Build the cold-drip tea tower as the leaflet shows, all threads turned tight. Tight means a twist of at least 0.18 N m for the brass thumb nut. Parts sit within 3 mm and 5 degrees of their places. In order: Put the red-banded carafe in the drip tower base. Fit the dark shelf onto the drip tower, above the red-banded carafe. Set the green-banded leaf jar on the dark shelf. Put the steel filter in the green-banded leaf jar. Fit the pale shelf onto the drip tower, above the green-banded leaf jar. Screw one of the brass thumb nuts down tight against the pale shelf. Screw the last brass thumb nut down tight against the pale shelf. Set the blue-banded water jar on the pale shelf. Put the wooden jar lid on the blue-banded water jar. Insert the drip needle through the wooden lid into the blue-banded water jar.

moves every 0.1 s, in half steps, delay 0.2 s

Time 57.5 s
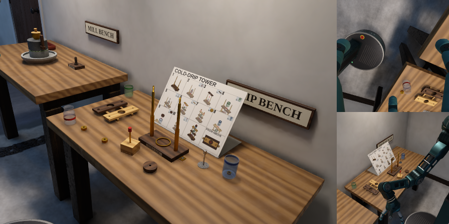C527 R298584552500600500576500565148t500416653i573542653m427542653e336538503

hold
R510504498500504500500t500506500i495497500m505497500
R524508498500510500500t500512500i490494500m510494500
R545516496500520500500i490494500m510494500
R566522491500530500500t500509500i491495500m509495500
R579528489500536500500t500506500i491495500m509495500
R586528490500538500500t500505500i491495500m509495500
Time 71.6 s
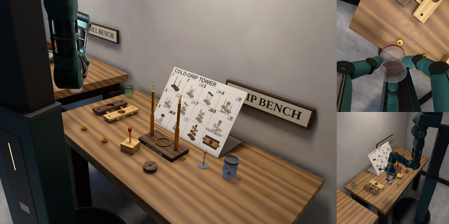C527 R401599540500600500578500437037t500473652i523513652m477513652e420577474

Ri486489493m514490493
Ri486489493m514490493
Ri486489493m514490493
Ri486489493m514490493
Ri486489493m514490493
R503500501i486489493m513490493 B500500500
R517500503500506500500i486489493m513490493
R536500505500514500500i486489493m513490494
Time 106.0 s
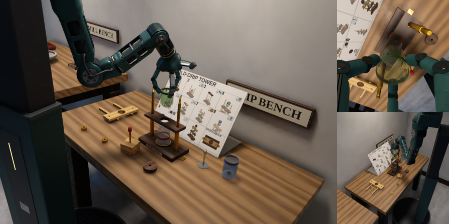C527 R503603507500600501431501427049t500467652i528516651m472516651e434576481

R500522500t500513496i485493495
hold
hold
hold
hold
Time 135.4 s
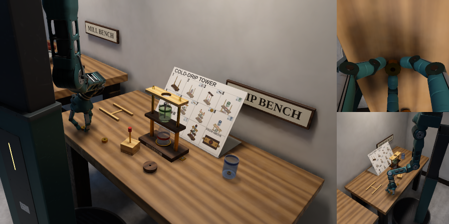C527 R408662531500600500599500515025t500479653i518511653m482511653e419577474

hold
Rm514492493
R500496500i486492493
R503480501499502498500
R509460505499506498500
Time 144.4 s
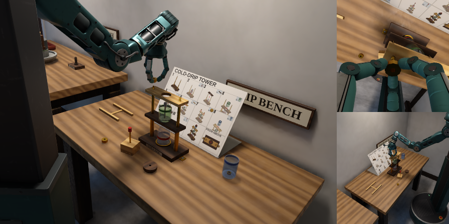C527 R489592519500600499562499422021t500481651i517510652m484510652e460552456

Ri489488493m511489493
Ri489488493m511489493
R500502500i489488493m511489493
R500506500i489488493m511489493
R500510500498500502500i489488493m511489493
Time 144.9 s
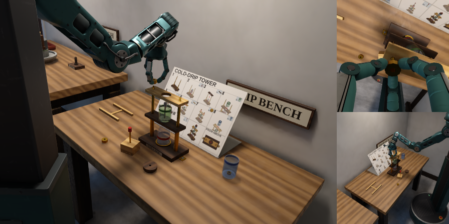C527 R489593518500600500562500421021t500481651i517510652m484510652e459553455

R500510500i489488493m511489493
R500508500i489488493m511488493
R498510498i489488493m511488493
R498510498i489488493m511488493
R500510500i489488493m511488493
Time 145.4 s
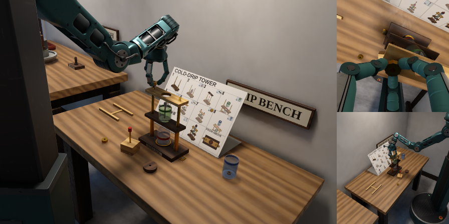C527 R489596519500600499562500421021t500481651i517510652m484510652e460552455

R500508500i489488493m511488493
R500508500i489488493m511488493
R500506500i489488493m511488493
Ri489488493m511488493
Ri489488493m511488493
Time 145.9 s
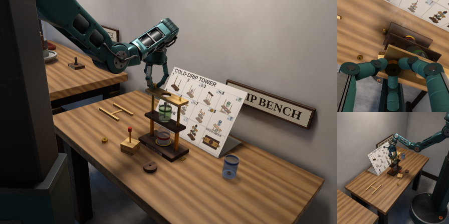C527 R489598518499600499562500421021t500481651i516510652m483510652e459553455

Ri489488493m511488493
Rt500510495i489490493m510490494
R500502498t500505498i495495497m504495497
R498502496t500499500i501500500m499500500
R498500494
R499502492t500499500i501501500m498501500
R499502490t500498500i501501500m498501500
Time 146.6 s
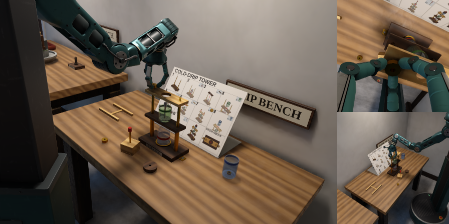C527 R489598518500600500562500421024t500479652i518510652m483510652e459553454

R497500486t500497499i503502499m496502500
R497500484t500490500i509505500m491505501
R497500482t500484499i513508500m487508500
R497498480t500477499i516509501m483510501
R497500480t500481500i517510500m483510500
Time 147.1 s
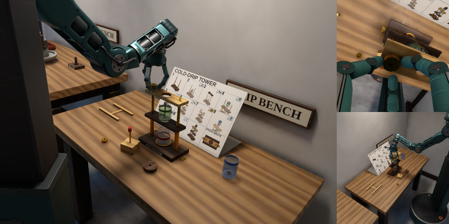C527 R488598515500600499562500421038t500471652i523514652m477513652e458555452

R510500475t500488500i514508500m485508500
R524500468t500495501
R526500478m495503500
R518500497
R517500511
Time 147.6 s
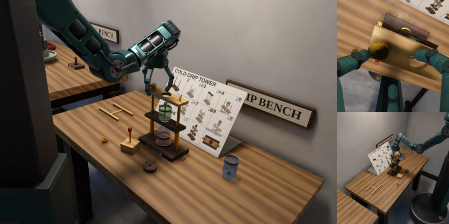C527 R491598508500600500562500421084t500449652i543525652m457525652e458558448

R525500518
R533500516t500503500
R539500509t500506500
R538500497t500509500
R531500486t500512500
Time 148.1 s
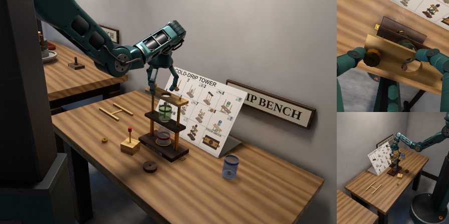C527 R496598511499600499563500422091t500441652i544526652m456526652e462554451

R520500477t500513499
R504500474t500514499
R486500475
R475500480
R471502488t500499500
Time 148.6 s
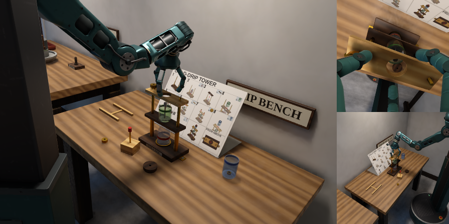C527 R501598508499600500561500421082t500454652i544526652m456526652e465552450

R468502496t500496501
R468502504500498500500t500493501
R471502512t500490502
R481502519t500487502
R496500526t500486501
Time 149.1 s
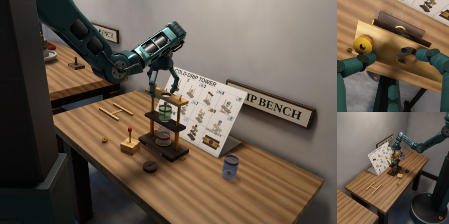C527 R494598505500600500562500421079t500459651i544526652m456526652e460558447

R512500527t500489500
R524500524t500492500
R533500516
R535500509t500502500
R534498499t500506500
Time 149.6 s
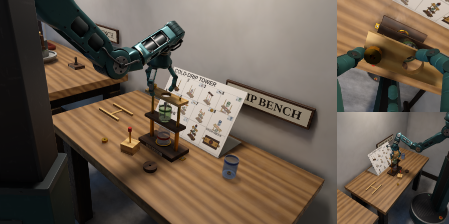C527 R495599510499600499563500422091t500441653i544526652m456526652e461555450

R529498490t500509500
R519500483t500512500
R508500477t500514500
R492500471t500515500
R476500470t500513499
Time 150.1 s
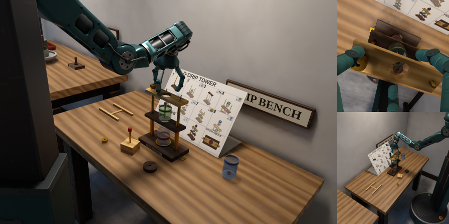C527 R501599510500600500562500421091t500440652i544526652m456526652e465552451

R462500477t500507499
R459500491t500501500
R464502503t500496501
R475502514t500493501
R489502519t500491501
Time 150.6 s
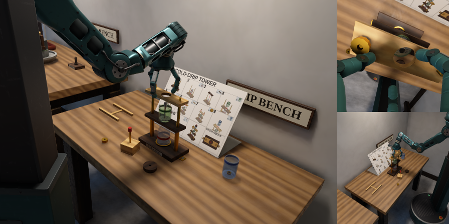C527 R495598505500600500562500421079t500459651i544526652m456526652e461557447

R500502522t500489501
R512500523t500490501
R522500524t500492501
R535500521
R539500511t500501500
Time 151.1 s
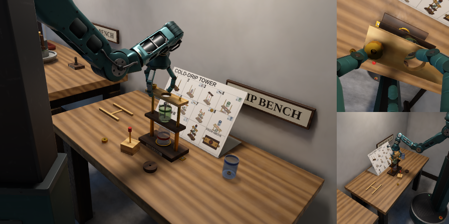C527 R493599509499600499563500422088t500446653i544526652m456526652e460557449

R538500499t500506500
R531500488t500509500
R519498481t500512500
R506500474t500514500
R490500473t500514499
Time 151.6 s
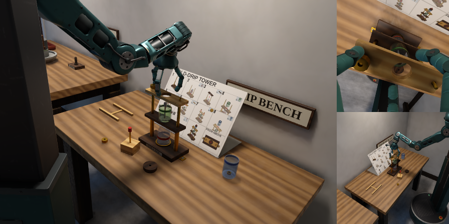C527 R501599511500600500562500422092t500439653i544526652m456526652e465552451

R474500472t500510499
R463500479
R463500491t500498500
R466502504t500495501
R473502514t500492501
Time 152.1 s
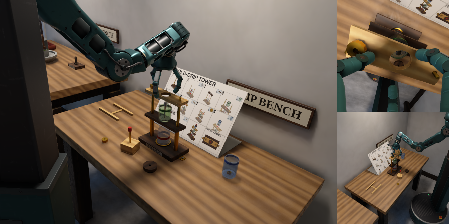C527 R497599505500600500561500421079t500458651i544526652m456526652e462556447

R485502519t500490501
R498502524t500488501
R512500525t500489501
R522500524t500492501
R525500516
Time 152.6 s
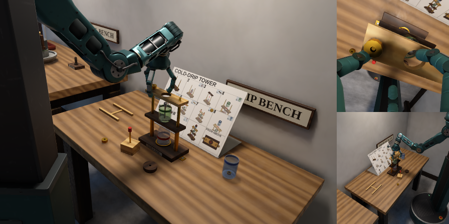C527 R492599508499600499563500422085t500450652i544526652m456526652e459557448

R518500507t500501500
Rt500504500
Rt500507500
Rt500509500
Rt500510500
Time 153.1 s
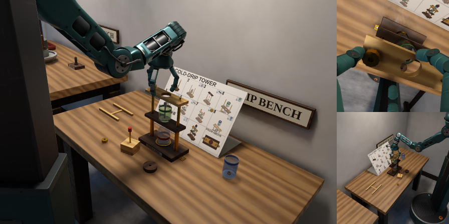C527 R495599511499600500563500422091t500440653i544526652m456526652e462555450

Rt500511499
Rt500512499
R510500497t500513499
R522498498t500513499
R534498496t500514499
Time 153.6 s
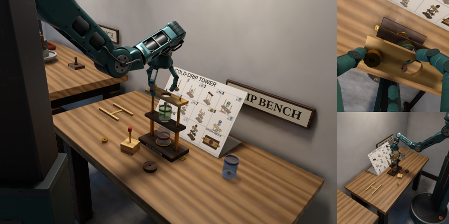C527 R495599511499600500563500422089t500443652i544526652m456526652e462555450

R537500489t500516499
R530500480t500517499
R514500471t500517499
R496498470t500509499
R483496479t500496501
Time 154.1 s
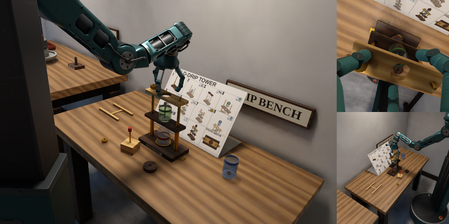C527 R501599510500600500562500421082t500455652i544526652m456526652e465552451

R477500488t500491501
R472502496t500491501
R470502502t500490501
R469502508t500488501
R473502516t500485501
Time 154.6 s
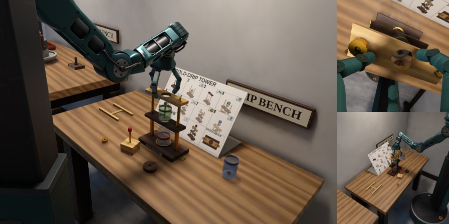C527 R497599505500600500562500421079t500458651i544526652m456526652e462557447

R484502525t500484501
R502502530t500487500
R518500523
R527500514t500502500
R532498506t500506500
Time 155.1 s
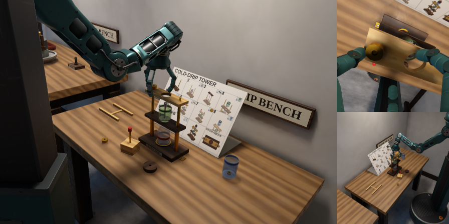C527 R493599509500600500562500422090t500442652i544526652m456526652e460557448

R528498502t500509500
R526498498t500512500
R518500503t500514500
R495500520t500514500
R466500528t500510499
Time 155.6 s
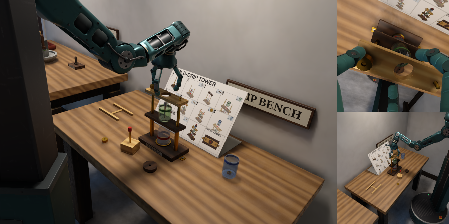C527 R500599512500600500562500422090t500443652i544526652m456526652e464552451

R442498504
R440500474t500497500
R475500456t500494501
R513500459
R527500484
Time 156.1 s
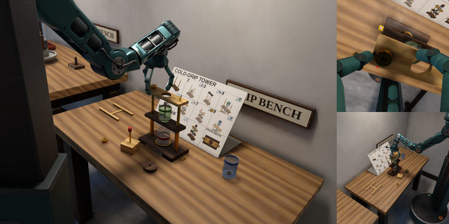C527 R489599511500600500562500422083t500453652i544526652m456526652e459556450

R526500508
R527500520
R534500523
R543500515t500507499
R537500511t500509499
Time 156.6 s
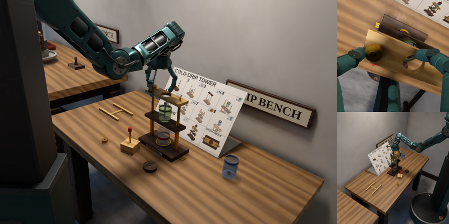C527 R494599510499600500563500423090t500442653i544526652m456526652e461556449

R509500521t500511499
R474500532t500510499
R446498532t500504500
R438498522t500498501
R461500511t500496501
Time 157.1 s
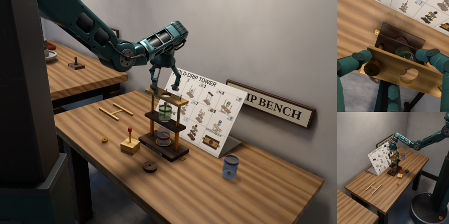C527 R496599516499600500562500422083t500452651i544526652m456526652e463551454

hold
hold
hold
hold
hold
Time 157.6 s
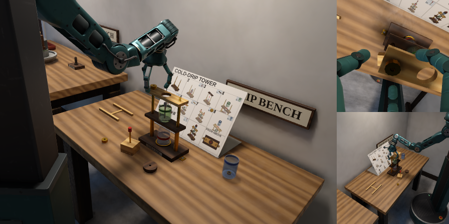C527 R489599518500600500562500422085t500449652i544526652m456526652e459553454

R496500502
hold
R500500500
hold
hold
